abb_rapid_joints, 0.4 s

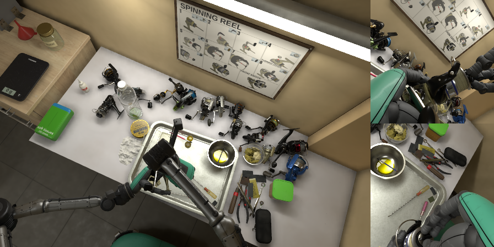R joints 122 12 -98 76 104 -106 153, 523 0 256, 0 36 -93, -1 -93 -36, 5, tips 12 37 124, 24 55 125, 7 59 126, -10 43 56, -22 42 51. L joints 60 61 -82 123 128 25 22, 497 16 173, 20 -98 -5, -98 -20 -1, 75, tips 16 -2 125, 23 -94 125, 6 -88 125, -10 -43 54, -22 -42 50. Torso joints 198. Base. Camera 399 -78 1039, 34 12 -93, 35 -94 0
T_ROB_R: MoveAbsJ [122.1,11.9,-98.3,76.2,104.3,-105.7,152.8], vmax, fine, tool0;
T_ROB_R: g_MoveTo 5.1;
T_ROB_R: Set_thumb [12.2,36.9,124.4];
T_ROB_R: Set_index [24.3,54.9,125.4];
T_ROB_R: Set_middle [6.9,59.1,126.1];
T_ROB_R: Set_ring [-10.0,42.8,55.7];
T_ROB_R: Set_little [-21.9,41.9,50.9];
T_ROB_L: MoveAbsJ [60.4,60.7,-81.6,123.2,127.6,24.6,21.8], vmax, fine, tool0;
T_ROB_L: g_MoveTo 74.6;
T_ROB_L: Set_thumb [15.9,-1.5,124.7];
T_ROB_L: Set_index [23.2,-94.2,125.0];
T_ROB_L: Set_middle [5.6,-88.1,124.9];
T_ROB_L: Set_ring [-9.5,-42.6,54.3];
T_ROB_L: Set_little [-21.8,-41.9,50.5];
Set_torso [197.9];
Set_base [0.0,0.0,0.0];

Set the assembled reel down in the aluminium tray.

T_ROB_R: MoveAbsJ [124.0,10.2,-102.2,73.5,109.4,-104.9,155.1], vmax, fine, tool0;
T_ROB_R: g_MoveTo 0.0;
T_ROB_R: Set_thumb [16.1,49.8,120.5];
T_ROB_R: Set_index [22.6,48.8,123.2];
T_ROB_R: Set_middle [5.6,51.0,123.0];
T_ROB_R: Set_ring [-10.3,42.2,55.8];
T_ROB_R: Set_little [-21.4,41.5,50.9];
T_ROB_L: MoveAbsJ [60.5,60.6,-81.8,123.1,128.0,24.6,21.4], vmax, fine, tool0;
T_ROB_L: g_MoveTo 59.9;
T_ROB_L: Set_thumb [20.1,-40.0,121.1];
T_ROB_L: Set_index [21.2,-66.2,124.6];
T_ROB_L: Set_middle [5.2,-79.3,124.7];
T_ROB_L: Set_ring [-10.0,-42.8,55.6];
T_ROB_L: Set_little [-21.5,-41.9,50.6];
Set_torso [199.3];
